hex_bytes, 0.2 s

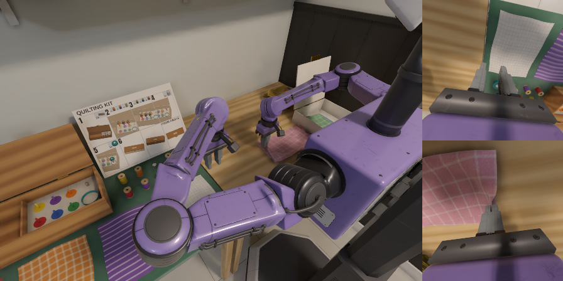R 240 682 729, 1 100 1, -83 2 -55, 2. L -4 537 484, 0 100 0, -84 0 -54, 29. Base. Camera 717, -1 67 74, 100 2 0

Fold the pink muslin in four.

7657938027FE7FE901F7D800800800800800800B25800800800
